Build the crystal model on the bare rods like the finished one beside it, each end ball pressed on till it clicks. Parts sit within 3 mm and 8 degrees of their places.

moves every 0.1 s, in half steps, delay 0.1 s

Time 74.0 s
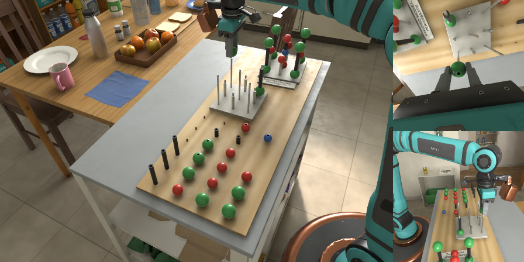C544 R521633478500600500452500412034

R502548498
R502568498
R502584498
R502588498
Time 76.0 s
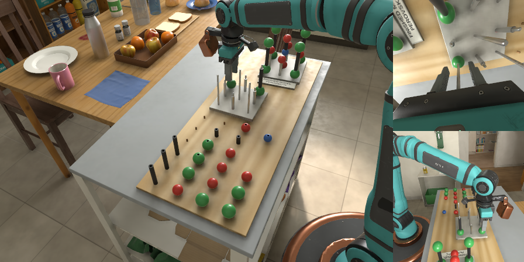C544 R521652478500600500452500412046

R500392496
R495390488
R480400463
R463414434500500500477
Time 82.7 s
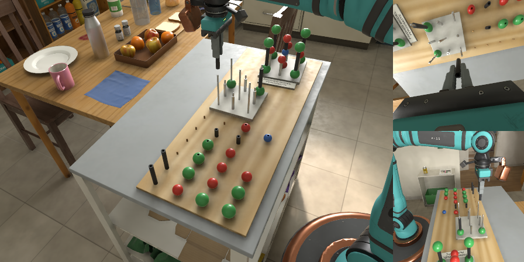C544 R512621462500600499452499412012

R552502584
R541502564
R526506541
R515506521
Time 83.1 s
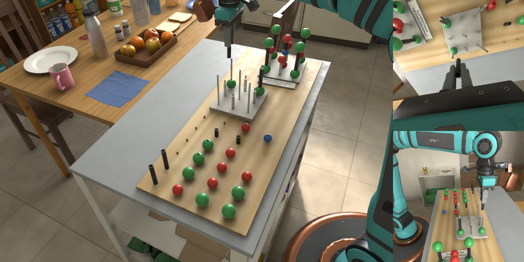C544 R520622476500600500452500412012

R506506508
hold
hold
hold
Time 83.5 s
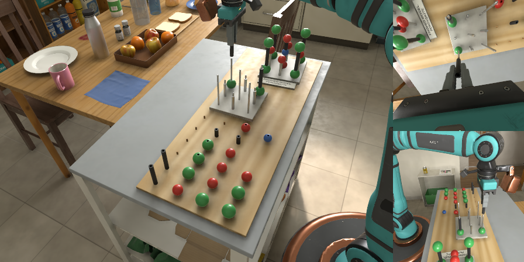C544 R521623478500600500452500412012

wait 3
R500498496
hold
hold
R502506496
R502518496
R502534496
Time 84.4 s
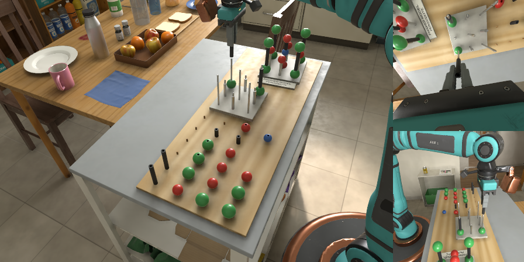C544 R521624478500600500452500412012

R502548498
R502568498
R500584498
R500586498
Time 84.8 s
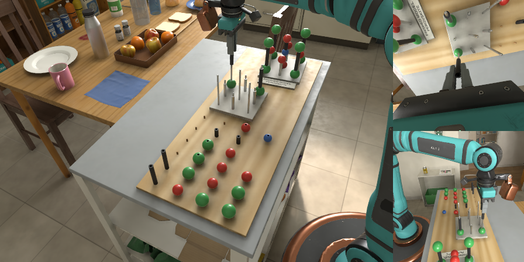C544 R521635478500600500452500412012

R500578498
R502558496
R502538496
R502518496
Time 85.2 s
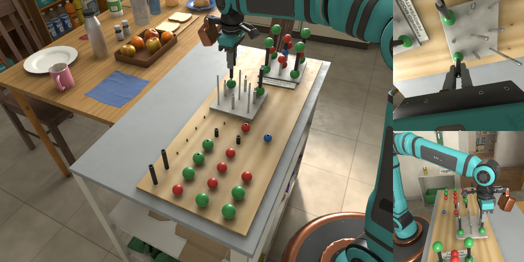C544 R521646478500600500452500412012

hold
R502500498
hold
hold
R500496498500500500511
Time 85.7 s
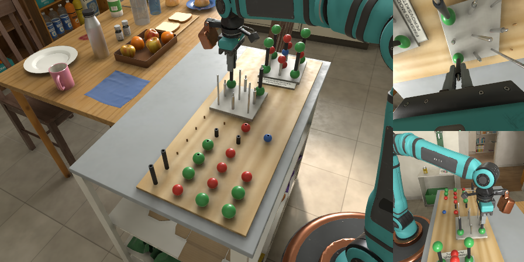C544 R521648478500600500452500412012

hold
hold
hold
R502488496
R502470496
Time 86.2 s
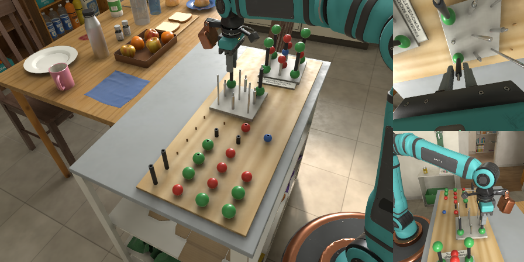C544 R521647478500600500452500412023

R502448496
R500430496
R495428480500500500523
R486436451
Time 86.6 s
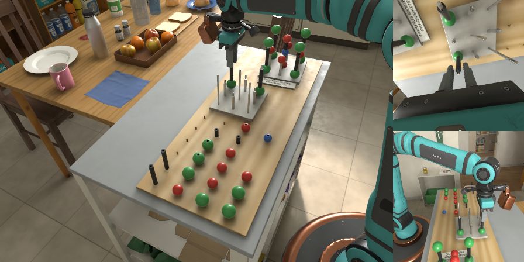C544 R521639477500600500452500412023

R474452415
R465468384
R460484366
R459496358
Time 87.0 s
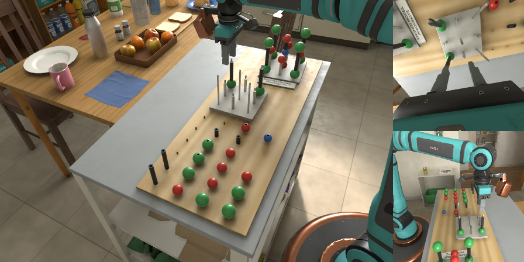C544 R517632464500600500452500412046

R457504358
R457508358
R457516360
R457524360
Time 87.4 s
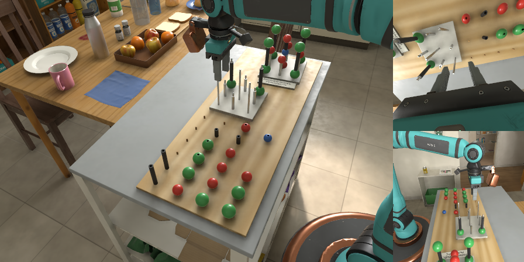C544 R509633441501600500452500412046

R460536362
R460548366
R464564380
R469582397
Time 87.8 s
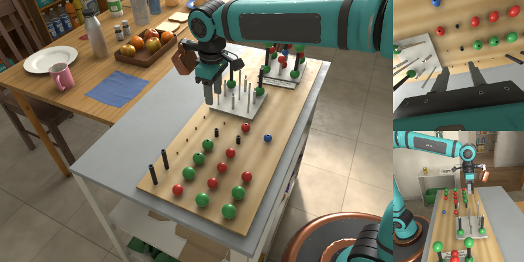C544 R502639419501600500452501412046

R476590421
R486588449
R493574470
R497554486
